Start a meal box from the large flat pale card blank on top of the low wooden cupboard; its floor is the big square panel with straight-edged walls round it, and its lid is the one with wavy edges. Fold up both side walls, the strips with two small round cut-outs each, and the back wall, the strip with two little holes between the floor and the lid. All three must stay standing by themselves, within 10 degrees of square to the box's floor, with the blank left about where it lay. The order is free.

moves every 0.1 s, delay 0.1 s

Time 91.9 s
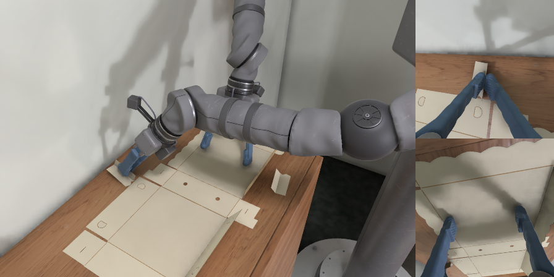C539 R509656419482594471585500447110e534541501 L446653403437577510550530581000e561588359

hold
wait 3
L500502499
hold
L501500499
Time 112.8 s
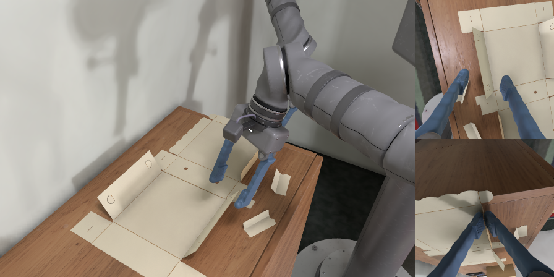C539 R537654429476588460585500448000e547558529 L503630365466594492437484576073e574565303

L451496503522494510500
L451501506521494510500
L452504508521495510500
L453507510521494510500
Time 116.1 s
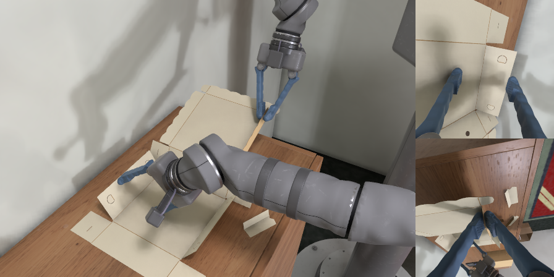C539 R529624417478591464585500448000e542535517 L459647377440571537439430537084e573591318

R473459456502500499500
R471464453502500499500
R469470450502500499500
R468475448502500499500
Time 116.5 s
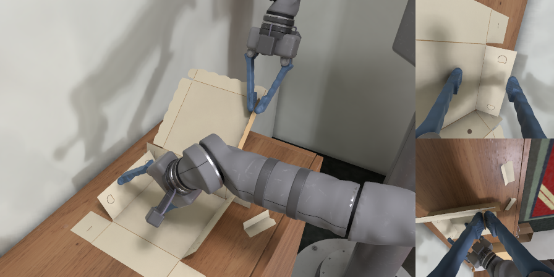C539 R520609402480593468585500448000e538527503 L459647377440571537439430537084e573591318

R466482446
R466488445501500499500
R469493450501500499500
R476497461
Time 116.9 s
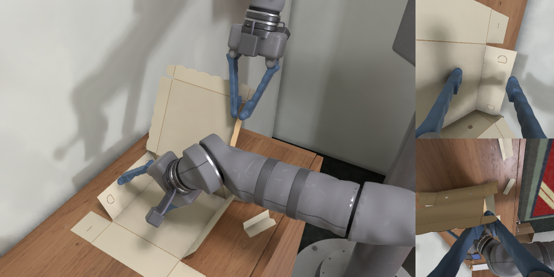C539 R509604385483594471586500448000e535526484 L459647377440571537439430537084e573591318

R485499474
hold
R500501500497501502500
R508501513493501504500
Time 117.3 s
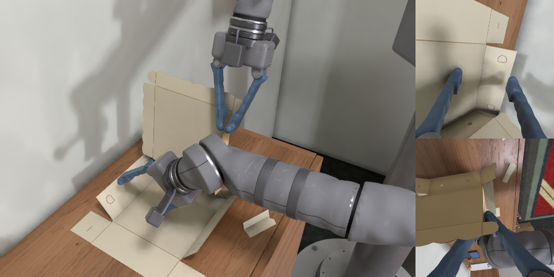C539 R506604378482594471586500448000e534526478 L459647377440571537439430537084e573591318

R516500525490500506500
R521501533490500506500
R522502534493500504500
R520504531
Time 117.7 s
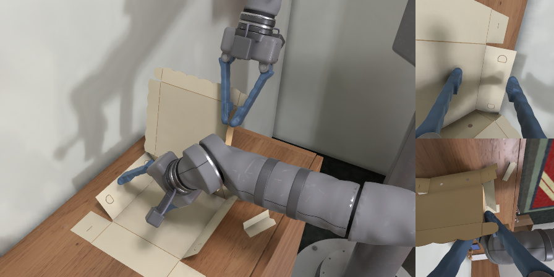C539 R510603385476589462585501448000e535527493 L459647377440571537439430537084e573591318

R515505524499500500524
hold
R505504507
hold
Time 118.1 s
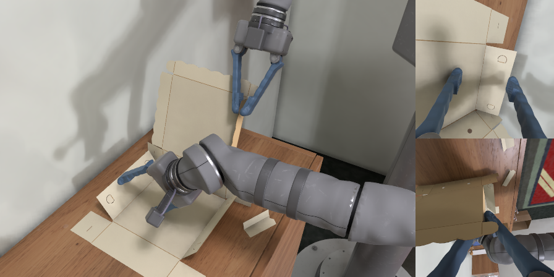C539 R514604392475588459585501448008e537527500 L459647377440571537439430537084e573591318

hold
hold
R501491503
R503474507
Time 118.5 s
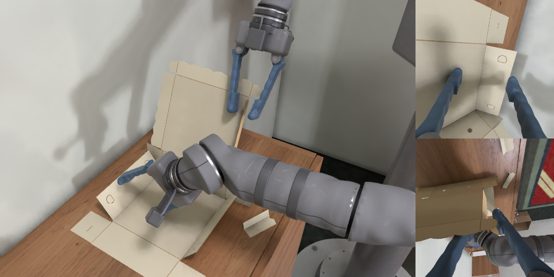C539 R515604393475588460585500448030e537527500 L459647377440571537439430537084e573591318

R507458515
R511448525
R515448536500500500530
R519453546
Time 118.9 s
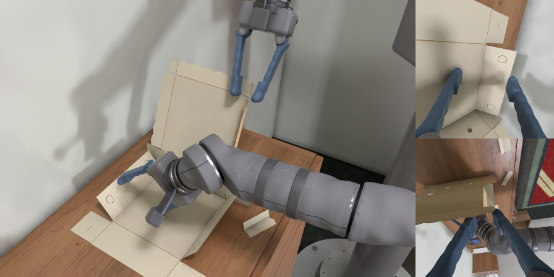C539 R517591398475588460585500448030e542520508 L459647377440571537439430537084e573591318

R522464554
R524476560
R523487558
R520495549
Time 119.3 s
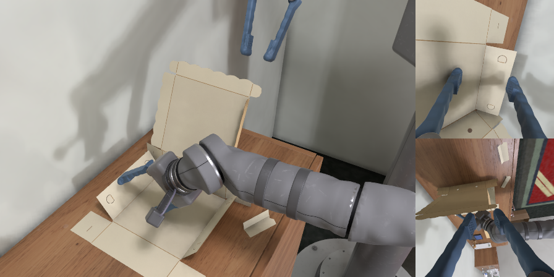C539 R525579417474588459585501448060e553518526 L459647377440571537439430537084e573591318

R514499534
R508501519501500499500
R503501509
hold
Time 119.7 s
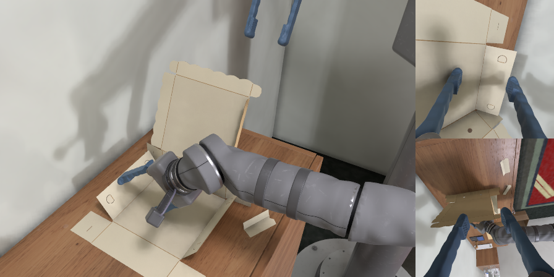C539 R528579426475588459585500448060e558520534 L459647377440571537439430537084e573591318

hold
hold
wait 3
R498501500
hold
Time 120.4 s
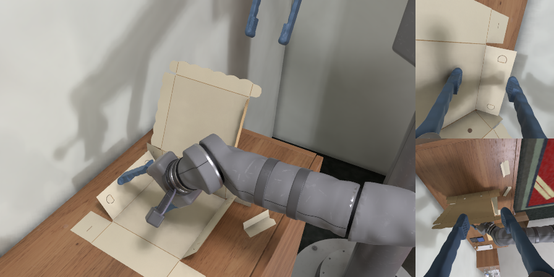C539 R528579426475588460585500448060e558520535 L459647377440571537439430537084e573591318

hold
hold
hold
L499502500497499497519
L498496500494498495500
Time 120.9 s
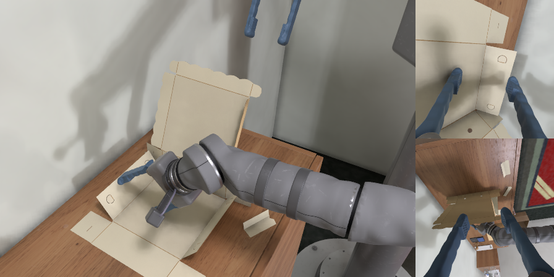C539 R528579426475588460585500448060e558520535 L459647377440572536439430538084e573591318

L496491500489497491500
L495489500487497489500
L491488501485496488500
L488489502484496487500
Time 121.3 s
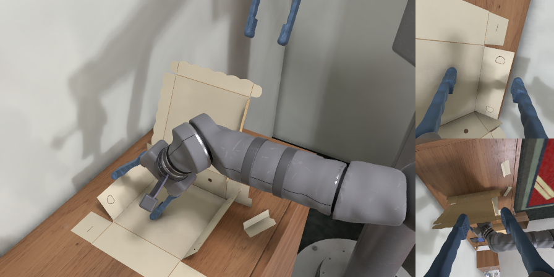C539 R528579426475588460585500448060e558520534 L458645377448582525431443544103e566584325

L486492502483496487500
L486496502484496487500
L489500502486496489500
L494504502489497491500
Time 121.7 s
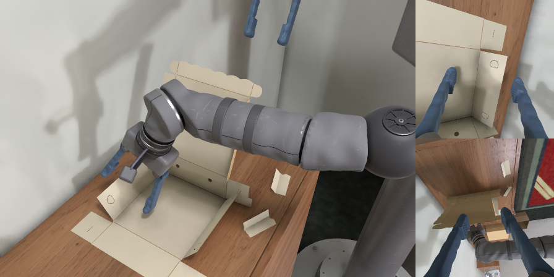C539 R528579426475588460585500448060e558520534 L453643378459591508422461549103e558575344

L498512501
L499519500
L500522499
L500521500
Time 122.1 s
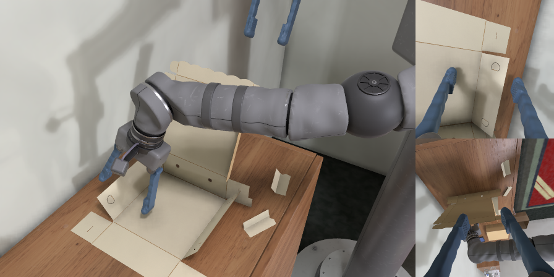C539 R528579426475588460585500448060e558520534 L453648378464593503419468550103e556574357

L500517500
L500513500499500500496
L500509500
L499509499500500501488
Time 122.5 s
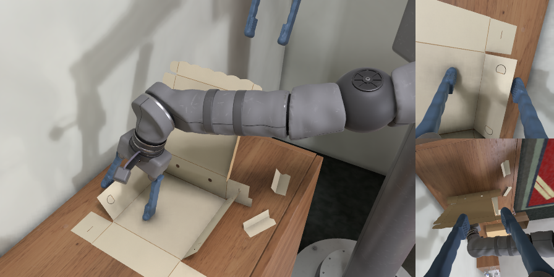C539 R528579426475588460585500448060e558520535 L453651378464593502419468550103e556575362

L500507498502499503500
L502506497504499506483
L504504495506500510500
L507503495508500513490
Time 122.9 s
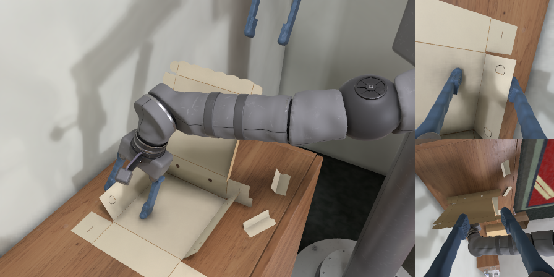C539 R528579426475588460585500448060e558520535 L453651378461592504420464549083e557578352

L508503494509500514490
L509502495509500515500e521517438
L510503495509500514497
L511504494509501513490
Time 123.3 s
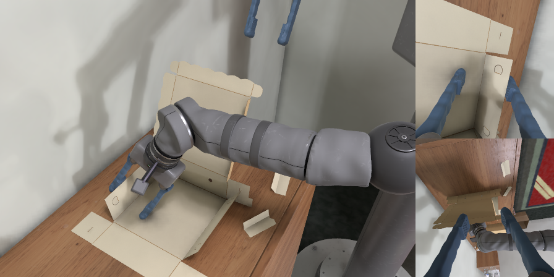C539 R528579426475588460585500448060e558520535 L455650376447584511427448544068e563583332

L508505496507501509505
L505504498
hold
hold
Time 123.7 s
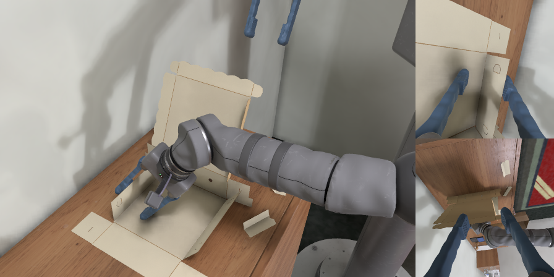C539 R528579426475588460585500448060e558520535 L456650376440578517432439542061e567586324

hold
hold
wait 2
L505509496501499502490
L507509495502499505490
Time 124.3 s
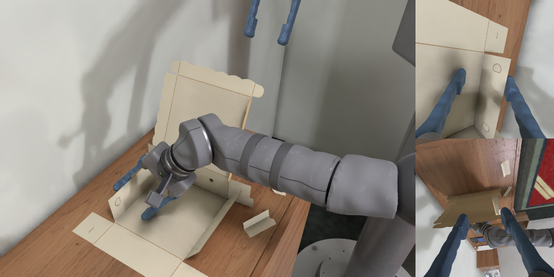C539 R528579426475588460585500448060e558520535 L456649376440578517433439541071e567586324

L508510494504499507490
L509510494505500508500
L508510494505500508490
L506509495505500508490
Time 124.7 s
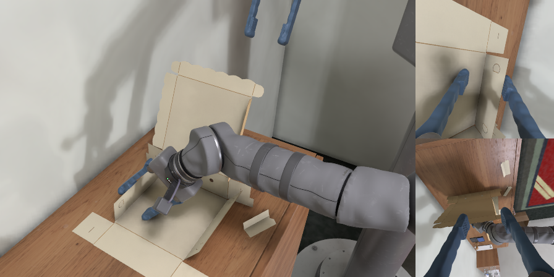C539 R528579426475588460585500448060e558520535 L458649374433571520438431537055e572590318

L505508496504500507497
L503506498503500505500
hold
L503508498500500501511
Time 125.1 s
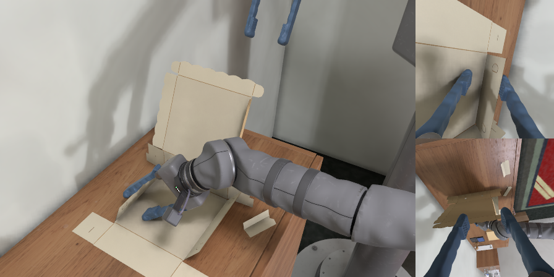C539 R528579426475588460585500448060e558520535 L459649374428566523443426535050e575593315

hold
hold
hold
L504512497499500498512
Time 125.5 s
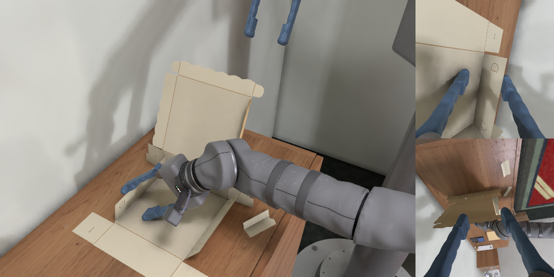C539 R528579426475588460585500448060e558520535 L459648374427564523444424534059e576593315

L502512498497500494500
L501515499494500489510
L499514500491500486500
L499514500490500484500
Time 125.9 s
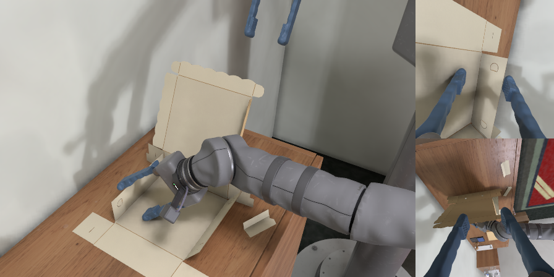C539 R528579426475588460585500448060e558520534 L457648375430568522441428536073e572589318

L499508500490500485500
L499502500491500486500
L500500500
hold
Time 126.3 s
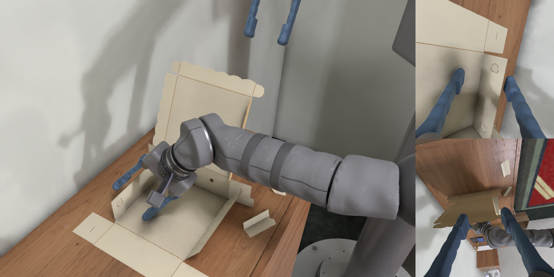C539 R528579426475588460585500448060e558520534 L456649375442580515430442542077e566584326

hold
L499498500
R500500500
hold
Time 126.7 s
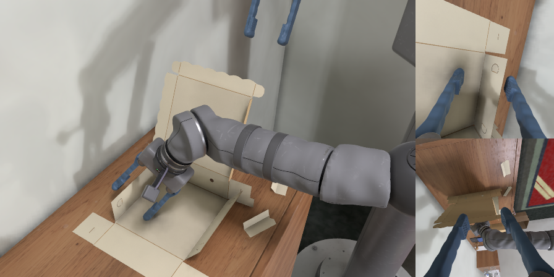C539 R528579426475588460585500448060e558520535 L456648375444582514429444543077e565583327

L502491499
L506477498499500500500
L515465493
L528460487499499499500
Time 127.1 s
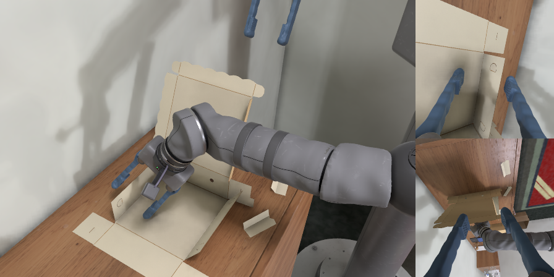C539 R528579426475588460585500448060e558520535 L457644375444582513429444543077e566581324

L541464480499499499460e520481452
L550471476499499499460
L556480473499499499460
L558487471
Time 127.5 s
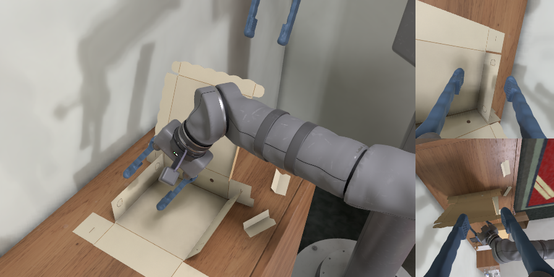C539 R528579426475588460585500448060e558520535 L470633369444582511428445543077e573576308

L559493470500499499460
L560499470500499499482
L559506471
L558514472499500499500
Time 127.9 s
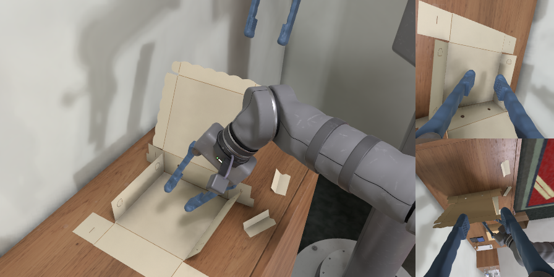C539 R528579426475588460585500448060e558520535 L488631360444582510428445542037e586575293

L549522476
L535526483499500499500
L521523490
L510515496
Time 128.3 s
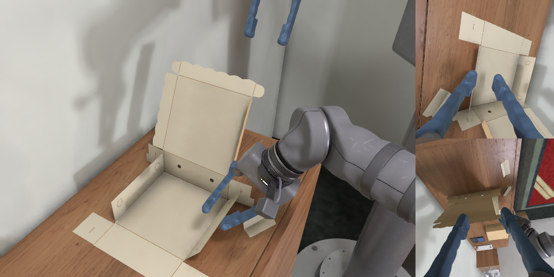C539 R528579426475588460585500448060e558520535 L503637353444582510428446543030e596577285

hold
hold
hold
hold
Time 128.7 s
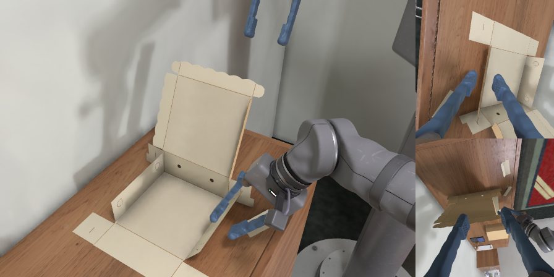C539 R528579426475588460585500448060e558520534 L504640352444583509428446543030e597578285

L493509503499500497500
L487518506498500496500
L485521507498500496500
L487519507
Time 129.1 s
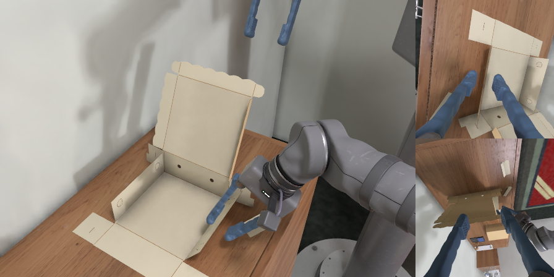C539 R528579426475588460585500448060e558520534 L501644354447584508426449544030e593579288

L493512504
hold
hold
L500501500500500500470
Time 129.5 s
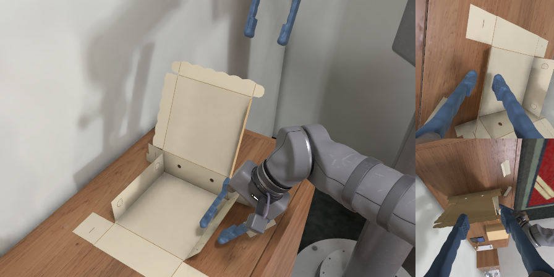C539 R528579426475588460585500448060e558520534 L500647354448585508425450544030e592581290

hold
L500500500
hold
hold
hold
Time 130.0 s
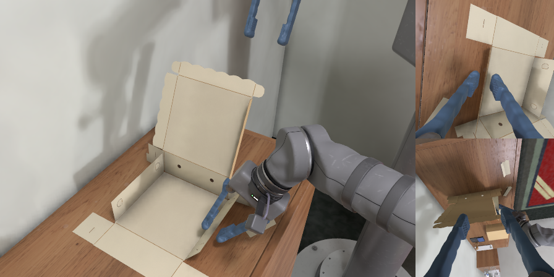C539 R528579426475588460585500448060e558520534 L500647354448585508425450544000e592581290

hold
hold
L499500500499500499500
L496499502496500494500
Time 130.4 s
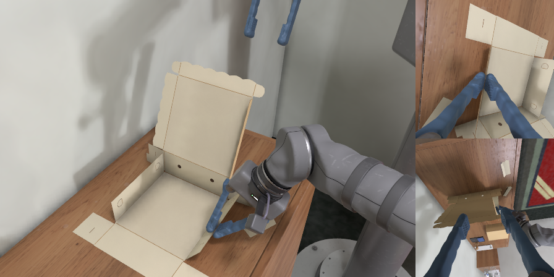C539 R528579426475588460585500448060e558520534 L500647355448585508425451544000e592581290

L493499504492500488500
L491498505489500483500
L491497506487501481500
L491497505487501480500
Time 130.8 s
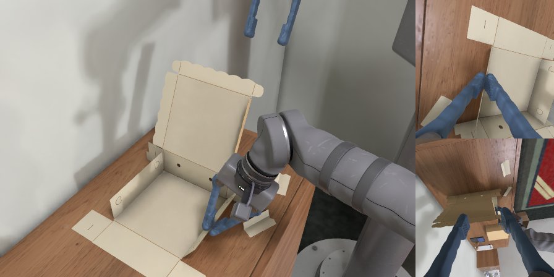C539 R528579426475588460585500448060e558520534 L497646356461592500419466548000e581576298

L491497506487501480500
L491498506487501480500
L491499506488501482500
L494500504491500487500
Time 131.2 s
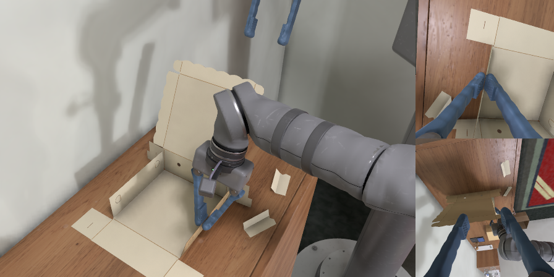C539 R528579426475588460585500448060e558520534 L494645357482598487415492552000e569571312

hold
L499502501
hold
L500502500500500500500
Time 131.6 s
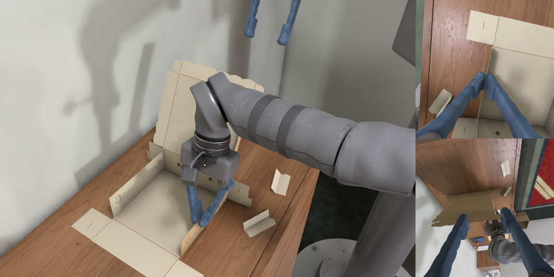C539 R528579426475588460585500448060e558520534 L494645358489598483415499552000e565570318

L500502500
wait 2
L496502502500502501500
L493502504500503500500
L491502506498504496500
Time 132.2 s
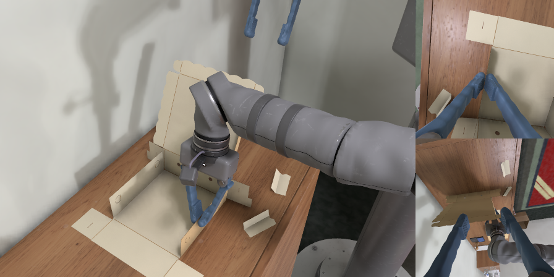C539 R528579426475588460585500448060e558520535 L493645359488598483416500554000e565570318

L490503506495503491500
L490504506492502487500
L490504506491502486500
L492504504492501488500
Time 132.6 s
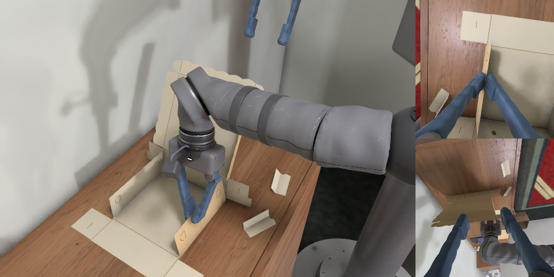C539 R528579426475588460585500448060e558520534 L490645361500597477418513556000e559569332

L495504503494501492500
L497503501496500496500
L499502500498500500500
L502501498502500506500
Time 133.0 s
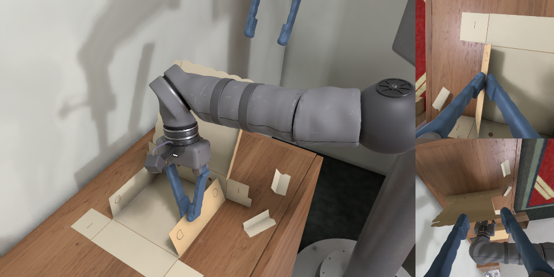C539 R528579426475588460585500448060e558520534 L488646361507596472420522556000e557569342

L506500495506499511500
L510498493509498515500
L510497491510497515500e522497437
L501498489508496511500
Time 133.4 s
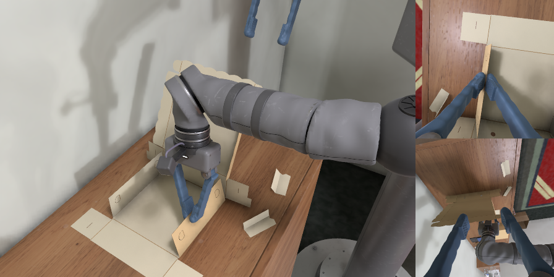C539 R528579426475588460585500448060e558520535 L490645360494597478417508556000e561569326

L488499488
L478500488503497503500
L474500487501497501500
L477500489
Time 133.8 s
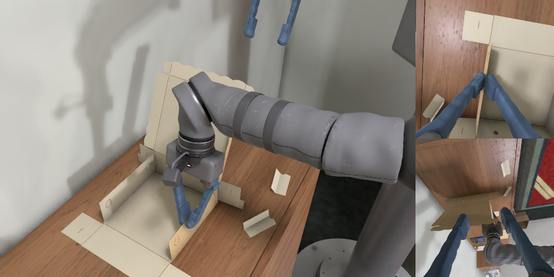C539 R528579426475588460585500448060e558520534 L486645356490598482415501553000e562569324

L482500491500499501524
L489500495
hold
hold
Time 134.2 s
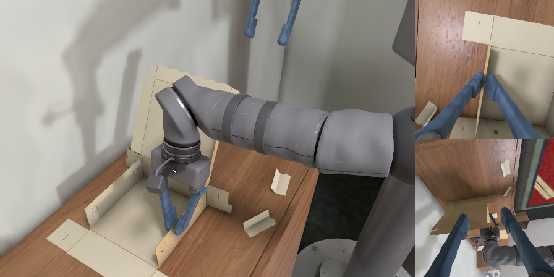C539 R528579426475588460585500448060e558520534 L481645354490598482415501552028e561569327

hold
hold
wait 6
L499484499
L498468498501500500540
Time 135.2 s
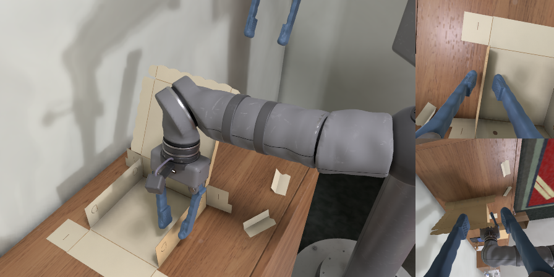C539 R528579426475588460585500448060e558520534 L481645354490598482415500552030e561569327

L496451496505500501540
L494445493511500501540
L490444486516501502540
L486446481519501502540
